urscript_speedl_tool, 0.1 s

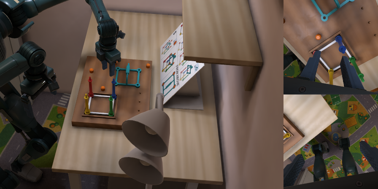R -283 946 853, 0 100 0, -47 0 -88, 110. L -84 1074 1161, 0 100 0, 63 0 -77, 40. Base. Camera 1262, 4 72 69, 100 -5 0

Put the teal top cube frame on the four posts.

speedl(in_tool([0.000, 0.000, 0.000, 0.00, 0.00, 0.00]), a=5) # right
rq_move(0) # right
speedl(in_tool([0.129, -0.024, 0.029, 0.03, 0.03, -0.66]), a=5) # left
rq_move(162) # left
set_base([0.000, 0.000, 0.00])
